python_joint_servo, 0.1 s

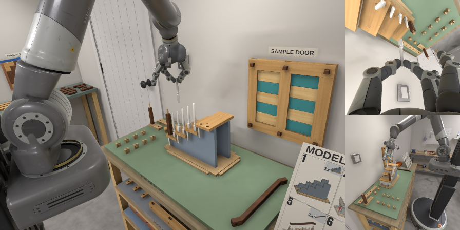R joints 13 25 47 106 -23 41 -110, 586 306 379, 23 33 -92, -72 69 6, 1, tips 0 -15 175, 30 96 176, 0 10 178, -30 96 176. Torso joints 881. Base. Camera 93 -557 647, 43 81 -41, 86 -50 -11
arm.servo_j([0.223, 0.435, 0.813, 1.842, -0.407, 0.722, -1.912])
arm.gripper.move(0.001)
arm.move_thumb(0.000, -0.015, 0.175)
arm.move_index(0.030, 0.096, 0.176)
arm.move_middle(0.000, 0.010, 0.178)
arm.move_ring(-0.030, 0.096, 0.176)
torso.move(0.881)
base.move(0.000, 0.000, 0.000)

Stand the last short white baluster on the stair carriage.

arm.servo_j([0.436, 0.417, 0.948, 1.862, -0.328, 0.809, -2.194])
arm.gripper.move(0.000)
arm.move_thumb(0.000, -0.004, 0.170)
arm.move_index(0.030, 0.095, 0.176)
arm.move_middle(0.000, -0.008, 0.170)
arm.move_ring(-0.030, 0.095, 0.176)
